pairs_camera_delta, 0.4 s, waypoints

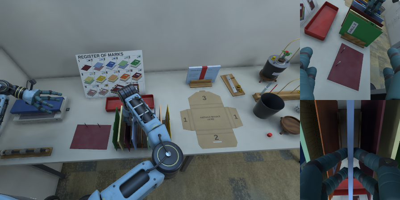R -85 103 842, 3 58 81, -100 3 2, 1, tips 19 -8 130, 19 9 130, -19 9 130, -19 -8 130. L -493 13 837, 89 32 34, 17 46 -87, 112, tips 19 66 131, 19 -66 131, -19 -66 131, -19 66 131. Base. Camera 909, -3 -58 -81

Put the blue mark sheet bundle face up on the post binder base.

R: position x=-5 y=-141 z=-59 rotation rx=+21.9 ry=-0.6 rz=-0.6 grip=-1 thumb thumb_x=+0 thumb_y=+30 thumb_z=-21 index index_x=+0 index_y=-42 index_z=-36 middle middle_x=+0 middle_y=-42 middle_z=-36 ring ring_x=+0 ring_y=+40 ring_z=-35 | L: position x=+0 y=+0 z=+0 | base forward=+0 left=+0 turn_left=+0.0
